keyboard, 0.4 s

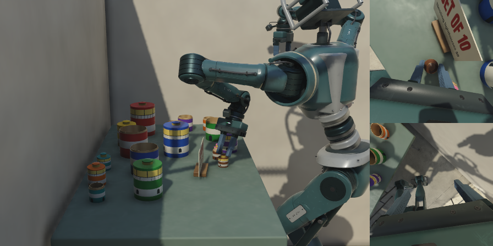R 445 267 2086, 0 100 0, 60 0 80, 110. L 142 548 1576, -30 90 -33, -74 0 67, 34. Base. Camera 602, 0 27 96, 100 0 0

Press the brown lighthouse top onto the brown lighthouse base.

L> f3 w1 x34
